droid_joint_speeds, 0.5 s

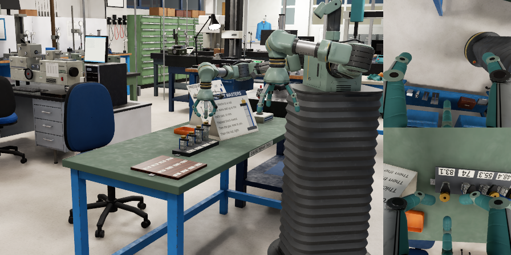R joints 73 34 -71 78 -145 117 157, 582 -240 140, 0 0 -100, 91 42 0, 50, tips 0 -32 135, 29 17 136, -29 17 136. L joints 113 71 -101 106 -122 122 -97, 424 419 303, 0 0 -100, 0 -100 0, 142, tips 0 82 147, 71 -41 147, -71 -41 147. Torso joints 430. Base. Camera 947 2000 582, -13 -97 -22, -99 13 1

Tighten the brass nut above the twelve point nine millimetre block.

[0.26, -0.20, -0.20, -0.03, 0.17, 0.04, -0.72, 0.57, 0.000, -0.001, 0.001, 0.000, 0.000, 0.000, 0.000, 0.000, 0.000, 0.00, 0.00, 0.00, 0.00, 0.00, 0.00, 0.00, 0.00, 0.000, 0.000, 0.000, 0.000, 0.000, 0.000, 0.000, 0.000, 0.000, 0.000, 0.000, 0.000, 0.000]
